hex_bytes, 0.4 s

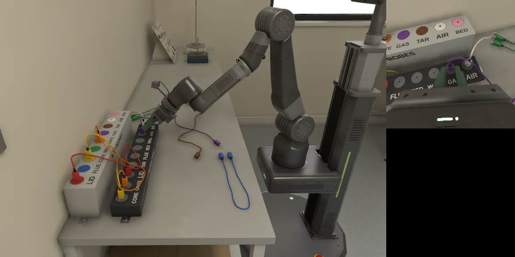R -177 490 960, -71 70 12, 17 0 99, 22. Base. Camera 567, 0 46 89, 100 0 0

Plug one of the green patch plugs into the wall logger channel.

8628EA6387E875D9F5CD3800800800
